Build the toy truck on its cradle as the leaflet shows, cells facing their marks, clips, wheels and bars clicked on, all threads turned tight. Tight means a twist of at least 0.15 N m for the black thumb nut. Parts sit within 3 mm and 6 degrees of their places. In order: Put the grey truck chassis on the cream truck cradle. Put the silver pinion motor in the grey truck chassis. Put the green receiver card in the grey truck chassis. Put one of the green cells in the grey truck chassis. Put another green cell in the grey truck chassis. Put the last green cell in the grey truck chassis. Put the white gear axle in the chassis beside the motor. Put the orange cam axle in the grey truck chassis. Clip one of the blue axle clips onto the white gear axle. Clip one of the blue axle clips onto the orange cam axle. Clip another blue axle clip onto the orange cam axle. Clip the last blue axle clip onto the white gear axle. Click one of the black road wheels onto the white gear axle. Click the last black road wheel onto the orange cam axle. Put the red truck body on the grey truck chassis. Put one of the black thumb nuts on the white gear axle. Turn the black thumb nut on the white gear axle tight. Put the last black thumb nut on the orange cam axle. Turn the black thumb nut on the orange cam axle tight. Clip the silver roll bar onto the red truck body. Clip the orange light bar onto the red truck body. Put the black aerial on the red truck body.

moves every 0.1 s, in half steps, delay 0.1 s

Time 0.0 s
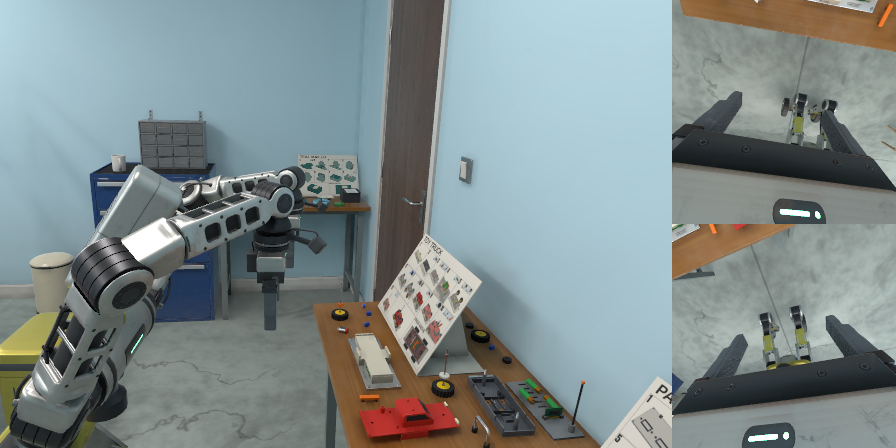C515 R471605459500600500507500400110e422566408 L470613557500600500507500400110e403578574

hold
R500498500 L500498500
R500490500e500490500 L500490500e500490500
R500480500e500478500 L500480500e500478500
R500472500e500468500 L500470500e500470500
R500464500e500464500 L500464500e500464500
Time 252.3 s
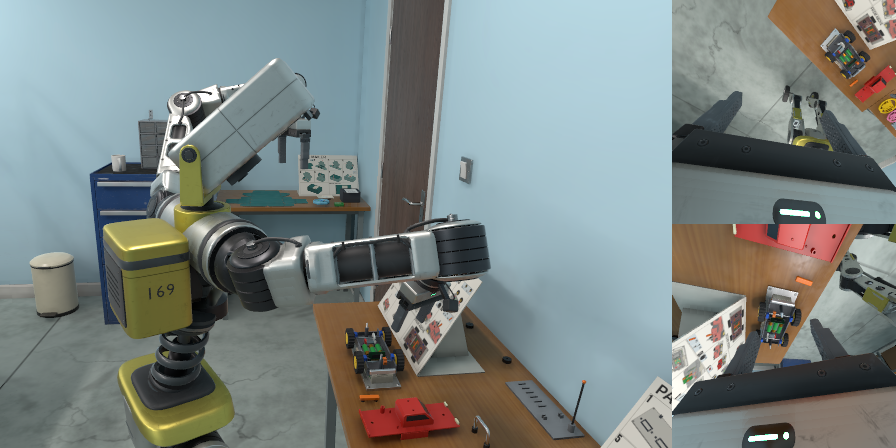C515 R543630502478593530421501439070e543556418 L468555590500600500558500419110e402519569

R501544422486434482500
R503556440488434480500
R503564456490434478500
R504574472492436478500
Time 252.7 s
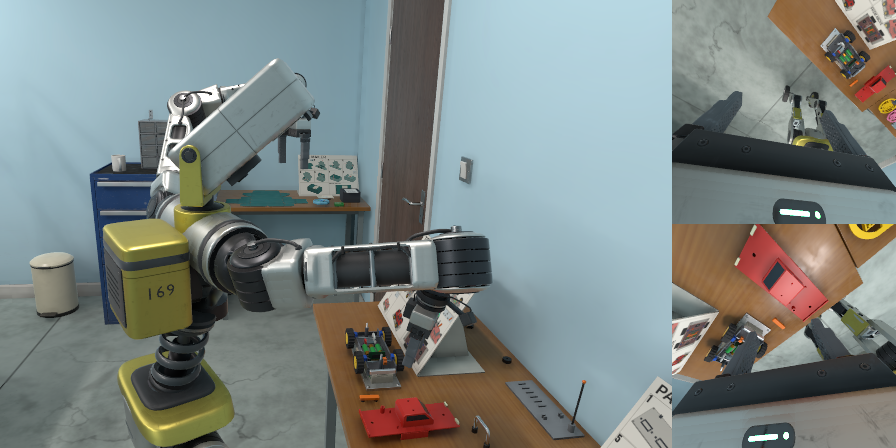C515 R544642483483598507466501406073e543559413 L468555590500600500558500419110e402519569

R506578484496438480500e508538516
R504570494498446482500e508544516
R502558500500456486500
R502540502502470490500
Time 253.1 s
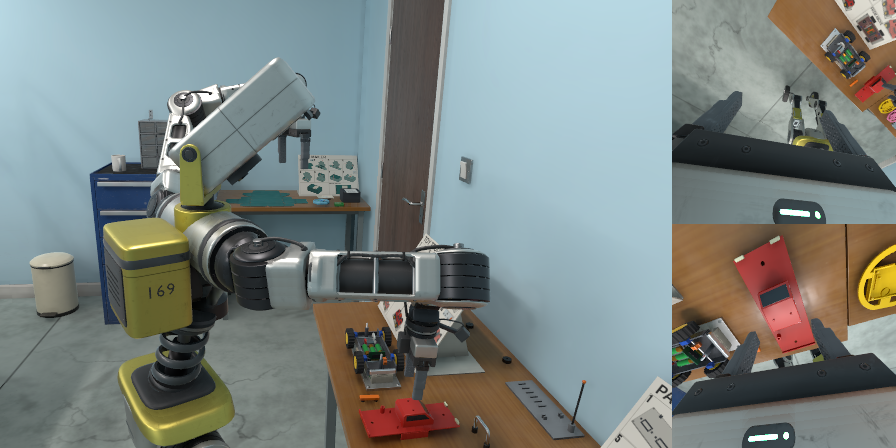C515 R544656480495600500506500400073e545567417 L469555590500600500558500419110e402519569

R502524500500482492500
R502510498500492496500
R500504500
R500500500
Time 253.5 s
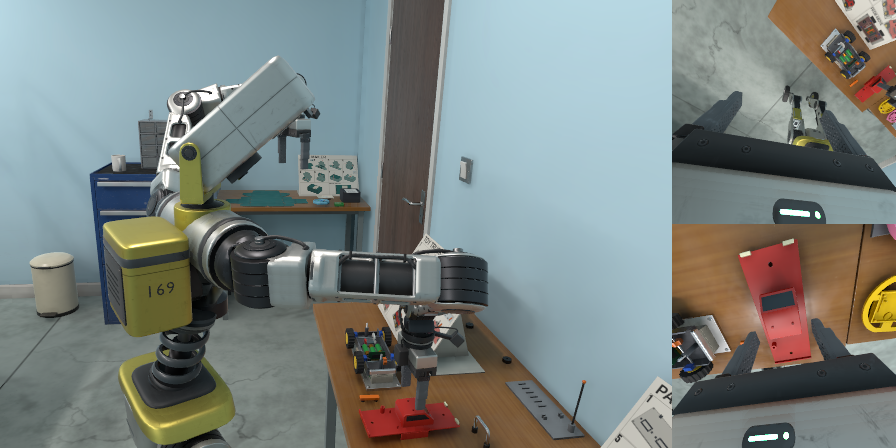C515 R545662480500600500523500403073e545569419 L468555590500600500558500419110e401518570

hold
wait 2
R500510502
R498520502500502500500
R498528502
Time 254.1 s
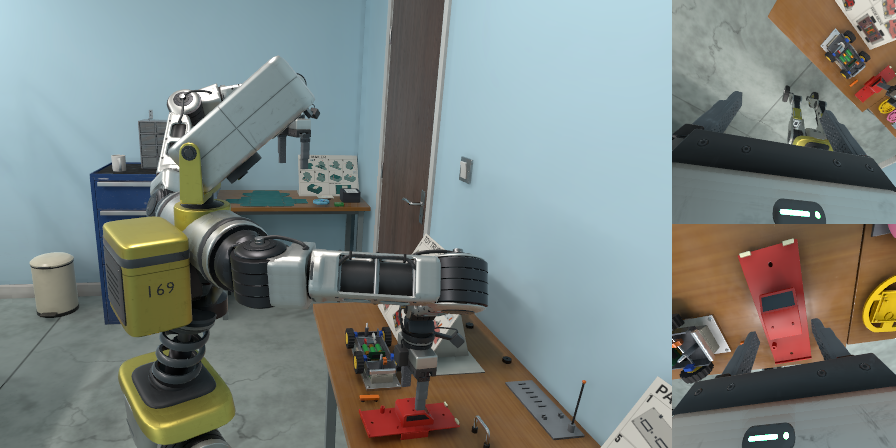C515 R545663481500600500522500403073e545570419 L468555590500600500558500419110e402518570

R498532502500502500500
R500532500e500530504
R500530500e498532498
R500524500 Le500500500
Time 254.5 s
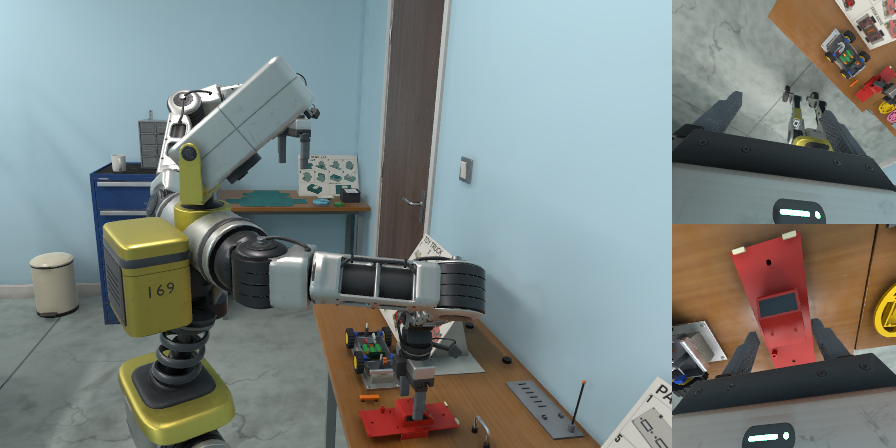C515 R545670481500600500521500402073e545575421 L468555590500600500558500419110e402519569

R500518500
hold
hold
R500500500500500500460
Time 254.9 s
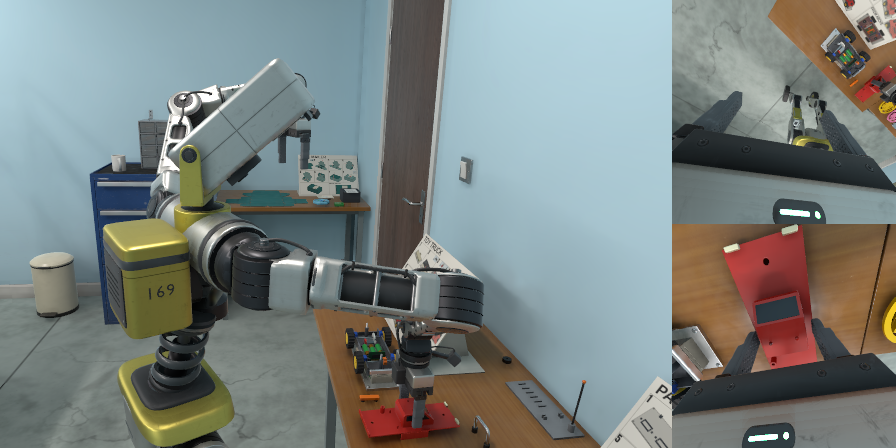C515 R544674481500600500521500402073e545578421 L468555590500600500558500419110e402519569

R500502500500500500460
R500502500500500500460
R500502500500500500490
R500502500500500500490
R500502500500500500490
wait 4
R500486500500502500500
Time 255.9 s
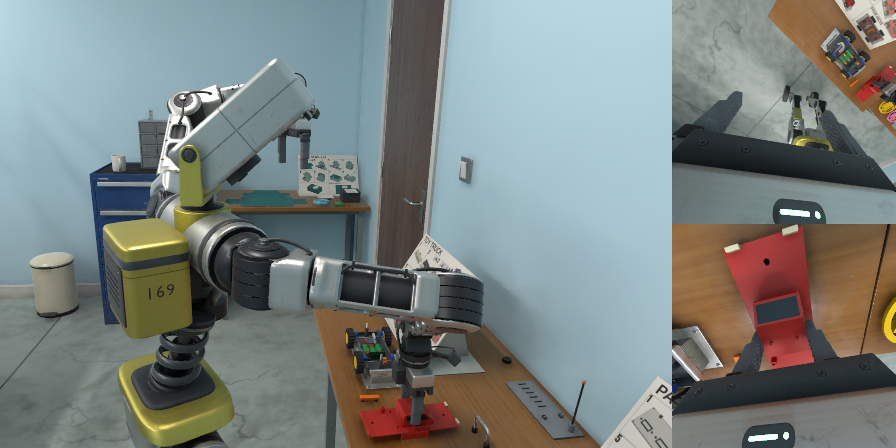C515 R545674481500600500521500402055e545578421 L468555590500600500558500419110e402519569

R500468500500506500500e500480492
R502444502500516500500e500468488
R500428502500528500500e500464482
R494426510498534502500e498466488
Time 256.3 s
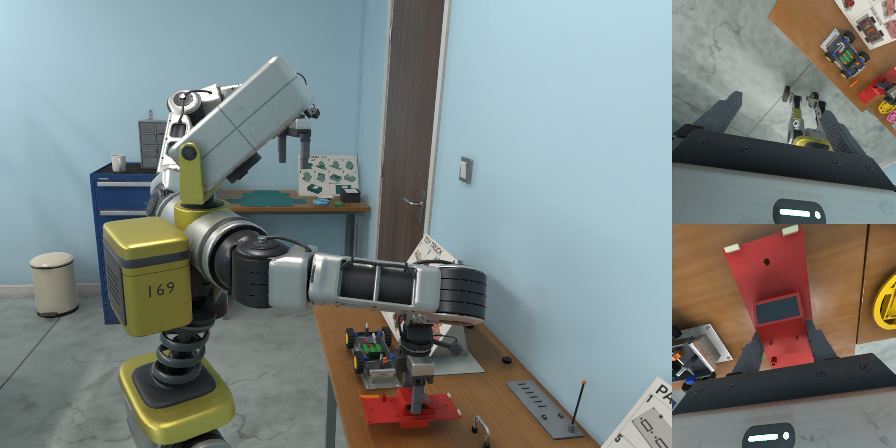C515 R545665481501600500512500401055e545574419 L468555590500600500558500419110e402518570

R488432524498540502500e500470504
R475444550500550500500e503476534
R463456573500558500500e503480564 Le498494502
R452476587500560500500
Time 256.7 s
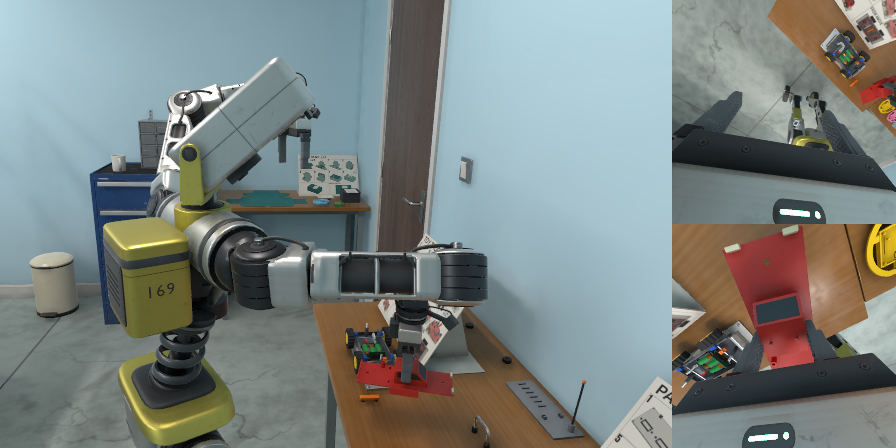C515 R540651489500600500477500403055e545568421 L469554589500600500558500419110e402519570

R450486593500560500500
R450490595500558500500
R450496593500556500500
R450496595500556500500
